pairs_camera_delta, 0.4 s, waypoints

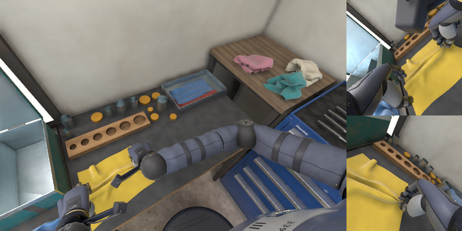R -142 186 649, -11 60 79, -52 -71 47, 0, tips 15 38 123, 24 52 125, 5 54 124, -10 43 56, -22 42 51. L -265 277 522, -15 58 80, 50 74 -44, 55, tips 15 -12 124, 23 -82 126, 6 -82 125, -10 -40 66, -22 -40 60. Base. Camera 665, 8 -60 -80

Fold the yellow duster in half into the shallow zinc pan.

R: position x=+1 y=-8 z=-10 thumb thumb_x=+2 thumb_y=+15 thumb_z=-6 index index_x=-3 index_y=-10 index_z=-4 middle middle_x=+0 middle_y=-6 middle_z=-3 ring ring_x=+0 ring_y=+0 ring_z=+0 little little_x=+0 little_y=+0 little_z=+0 | L: position x=+0 y=+0 z=+0 grip=+1 thumb thumb_x=+0 thumb_y=+1 thumb_z=+0 index index_x=+0 index_y=+0 index_z=+0 middle middle_x=+0 middle_y=+0 middle_z=+0 ring ring_x=+0 ring_y=+0 ring_z=+0 little little_x=+0 little_y=+0 little_z=+0 | base forward=+0 left=+0 turn_left=+0.0
